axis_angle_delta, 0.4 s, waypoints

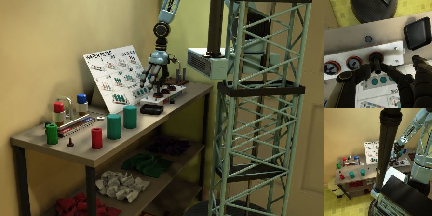R 405 306 952, -5 6 -100, -58 81 8, 8, tips 0 -18 175, 30 99 175, 0 13 177, -30 94 176. Camera -1373 762 1400, 92 -25 -30, -25 -97 3

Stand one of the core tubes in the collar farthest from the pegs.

position: 0.0 0.0 0.1; rotation: 0.72 0.29 -0.64 0.1; gripper: 1.3; thumb: 0.0 -0.3 0.0; index: 0.0 0.1 0.0; middle: 0.0 0.3 0.0; ring: 0.0 0.1 -0.1
